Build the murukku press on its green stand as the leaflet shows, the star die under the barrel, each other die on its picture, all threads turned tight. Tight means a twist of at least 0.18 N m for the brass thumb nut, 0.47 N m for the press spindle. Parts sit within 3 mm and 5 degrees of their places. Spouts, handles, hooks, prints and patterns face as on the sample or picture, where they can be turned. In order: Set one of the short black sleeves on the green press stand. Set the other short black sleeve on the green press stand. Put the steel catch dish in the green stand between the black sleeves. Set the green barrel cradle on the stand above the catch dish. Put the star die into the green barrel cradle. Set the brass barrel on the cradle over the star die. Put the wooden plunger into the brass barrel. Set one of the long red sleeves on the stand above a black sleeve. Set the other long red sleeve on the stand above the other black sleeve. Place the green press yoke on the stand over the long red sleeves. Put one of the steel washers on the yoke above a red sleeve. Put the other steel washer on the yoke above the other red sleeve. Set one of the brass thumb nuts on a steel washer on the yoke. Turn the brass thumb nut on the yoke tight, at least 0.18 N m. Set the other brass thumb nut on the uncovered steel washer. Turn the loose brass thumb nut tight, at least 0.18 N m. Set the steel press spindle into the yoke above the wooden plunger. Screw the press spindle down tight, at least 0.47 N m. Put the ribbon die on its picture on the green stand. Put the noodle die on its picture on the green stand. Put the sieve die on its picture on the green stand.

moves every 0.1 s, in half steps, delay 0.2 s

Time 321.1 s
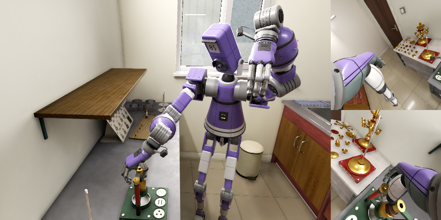C522 R470644409499600500402499480038t515520624i524573625m506573625r490540565e507608488 L567542396500600500539500592096t515512623i521394624m504394625r487393622e619550443

R499476504t500498500i500501500m501502500
R492474519498500499500
R483482539t500499500m500501500
R474486567498498496500
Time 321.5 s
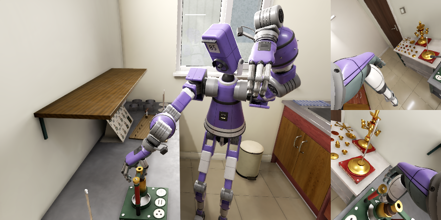C522 R470640411500600499402499480040t515519624i524574625m507575625r490540566e505608490 L567542396500600500539500592096t515512623i521394624m504394625r487393622e619550443

R468488587496496495500
R464490601495498497500
R464494608495498497500e443534599
R465498609496500495500e448526602
